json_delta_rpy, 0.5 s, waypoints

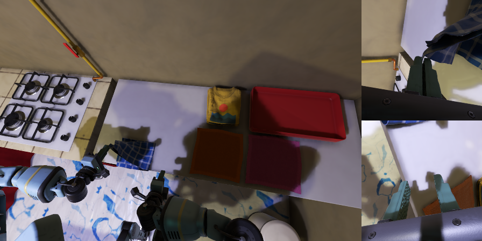R 454 -146 100, 63 6 -77, 78 -4 63, 38. L 538 129 167, 86 -1 -50, -50 0 -86, 2. Base. Camera 455 -320 898, 33 16 -93, 16 -98 -11

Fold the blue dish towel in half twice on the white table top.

{"right": {"position": {"x": 24.5, "y": -12.9, "z": 34.7}, "rotation": {"roll": 12.0, "pitch": 3.1, "yaw": 1.4}, "grip": 0.31}, "left": {"position": {"x": 34.5, "y": -17.6, "z": 78.6}, "rotation": {"roll": 0.4, "pitch": 1.4, "yaw": 0.1}, "grip": 0.03}}
